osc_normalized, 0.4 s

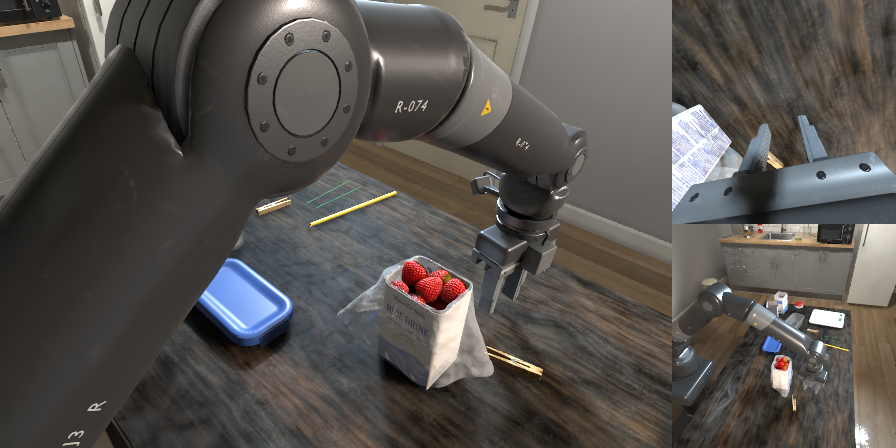R 15 -689 41, 0 0 -100, -19 -98 0, 41. Camera -142 -191 483, 57 -59 -57, -71 -70 2

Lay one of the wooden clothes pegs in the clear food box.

[-0.158, 0.103, -0.003, 0.002, 0.002, 0.280, 0.52]
